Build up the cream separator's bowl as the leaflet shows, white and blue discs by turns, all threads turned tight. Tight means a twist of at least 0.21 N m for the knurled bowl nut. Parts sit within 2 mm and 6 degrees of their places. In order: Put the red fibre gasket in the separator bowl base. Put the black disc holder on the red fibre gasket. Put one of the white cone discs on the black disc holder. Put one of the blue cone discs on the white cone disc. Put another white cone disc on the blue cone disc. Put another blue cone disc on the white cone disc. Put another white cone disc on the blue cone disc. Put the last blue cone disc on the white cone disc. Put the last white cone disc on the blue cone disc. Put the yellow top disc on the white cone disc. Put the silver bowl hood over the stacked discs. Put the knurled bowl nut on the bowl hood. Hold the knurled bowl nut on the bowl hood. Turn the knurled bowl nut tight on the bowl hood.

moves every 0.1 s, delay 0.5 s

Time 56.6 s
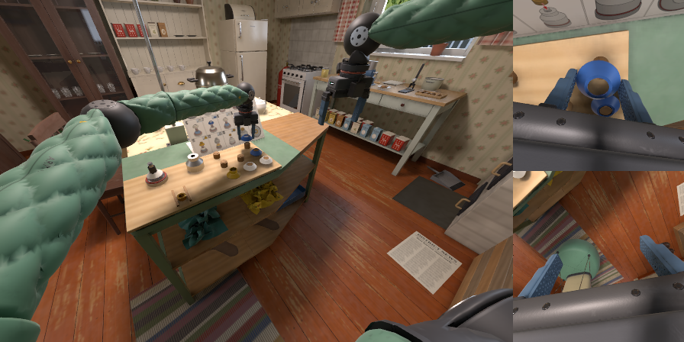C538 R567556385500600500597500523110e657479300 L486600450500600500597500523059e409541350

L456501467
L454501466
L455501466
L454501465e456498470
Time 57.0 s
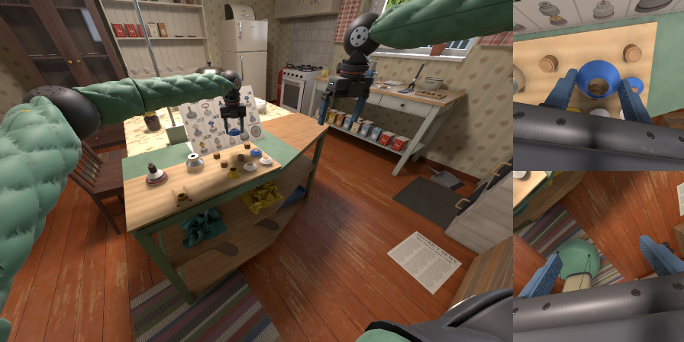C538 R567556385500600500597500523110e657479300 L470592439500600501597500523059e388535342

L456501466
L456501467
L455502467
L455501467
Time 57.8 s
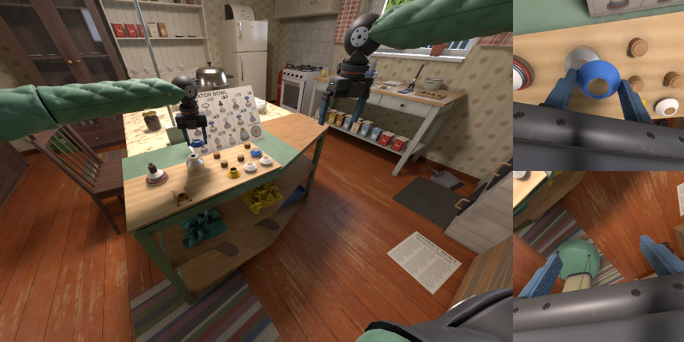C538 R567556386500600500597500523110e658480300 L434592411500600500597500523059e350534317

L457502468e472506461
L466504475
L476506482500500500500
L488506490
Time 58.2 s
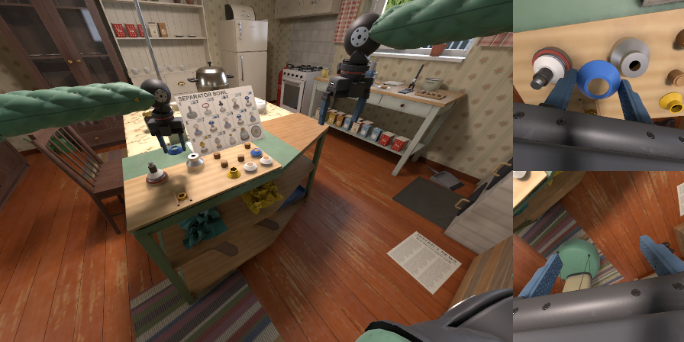C538 R567556386500600500597500523110e658480300 L415592397500600500597500523059e334535300

hold
hold
hold
L500511499
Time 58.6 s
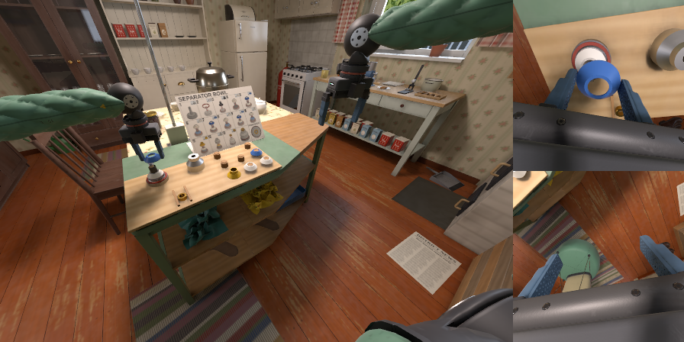C538 R567556386500600500597500523110e658480300 L400594387500600500597500523059e325538286

L500521499
L500525499
L500521500
L500518499e501506503
L500516499e500503501
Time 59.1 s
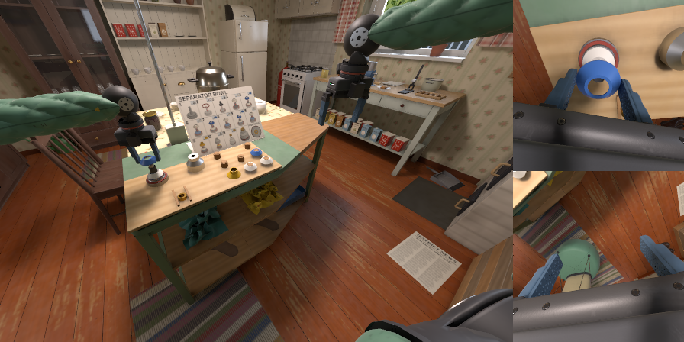C538 R567556386500600500597500523110e658480300 L399595386500600500597500523059e324539285

L500514499
L500512499
L500508499
hold
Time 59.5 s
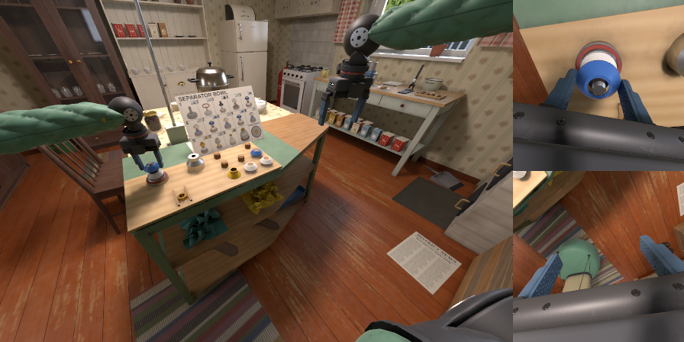C538 R567556386500600500597500523110e658480300 L399604386500600500597500523059e324543285

hold
hold
L500500499500500500513
hold
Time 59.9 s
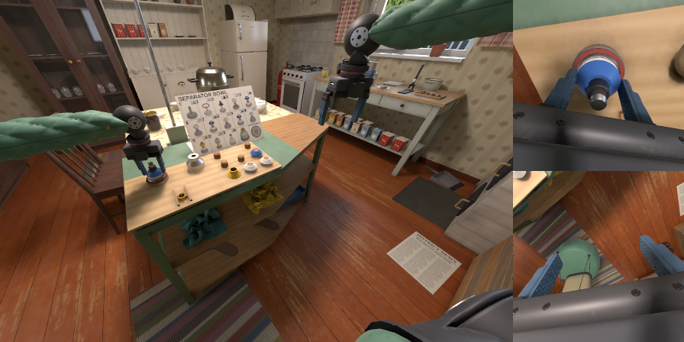C538 R567556386500600500597500523110e658480300 L399610386500600500597500523059e324544286

hold
hold
L500493499
L500479499
L503465500
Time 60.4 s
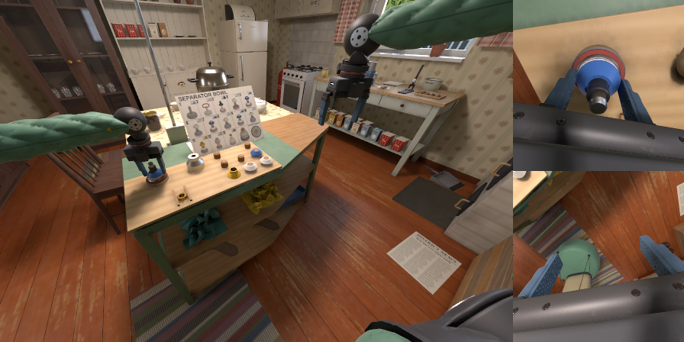C538 R567556386500600500597500523110e658480300 L399610386500600500597500523071e324544286

L509457501
L522464504e512483516
L539482507e519485527
L551496509
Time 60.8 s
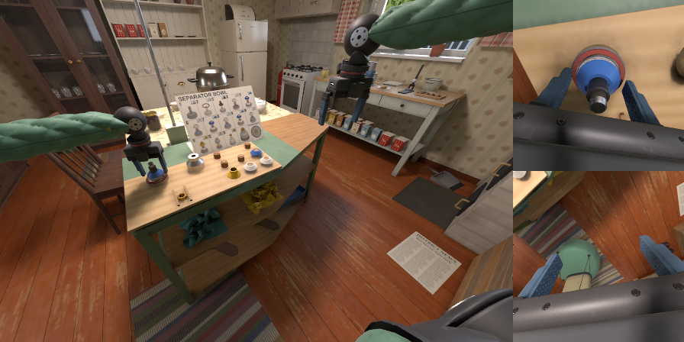C538 R567556386500600500597500523110e658480300 L399608386500600500597500523072e324542285

L554502510
L553502510
L554502509e530497537
L553502509e532495536
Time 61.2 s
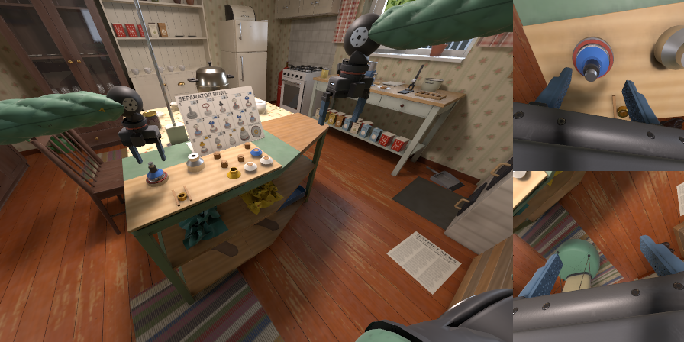C538 R567556386500600500597500523110e658480300 L406592387500600500597500523072e328536291

L554503510e534495535
L553503510
L554502510
L553502509
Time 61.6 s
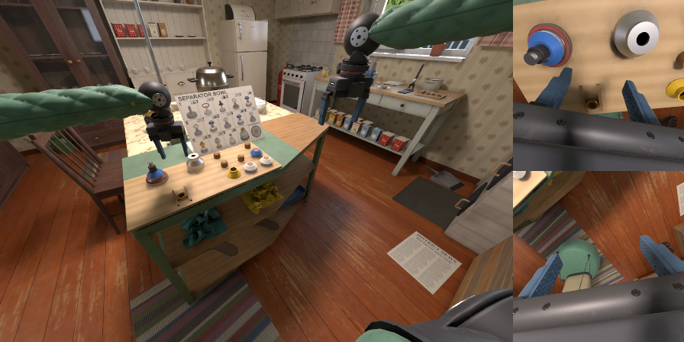C538 R567556386500600500597500523110e658479300 L429592392500600500597500523072e340534306

L553503509e540499531
L552502509e541498529
L553502509e543500528
L552508509e544504527
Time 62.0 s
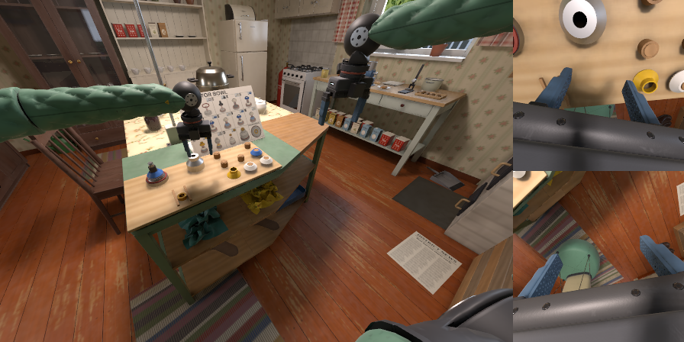C538 R567556386500600500597500523110e657479300 L452593397500600500597501523072e355532321

L549516509
L537522507
L521526503
L508521500
